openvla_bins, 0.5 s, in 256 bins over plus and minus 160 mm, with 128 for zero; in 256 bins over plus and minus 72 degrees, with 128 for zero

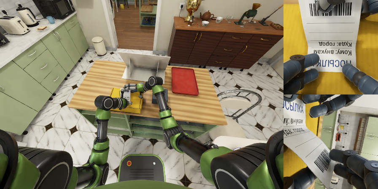R -119 -38 774, -99 8 15, -17 -38 -91, 2, tips 0 -10 146, 12 7 146, -12 11 146. L -128 50 761, -2 -2 100, 98 18 2, 31, tips 0 24 145, 12 -24 146, -12 -24 146. Base. Head 0 54. Camera 746, 0 -58 -81

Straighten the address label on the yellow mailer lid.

135 101 140 127 128 128 73 128 112 127 128 140 128 128 137 128 128 128 128 128 128 128 75 128 128 128 128 128 128 128 128 128 128 128 128 128 128
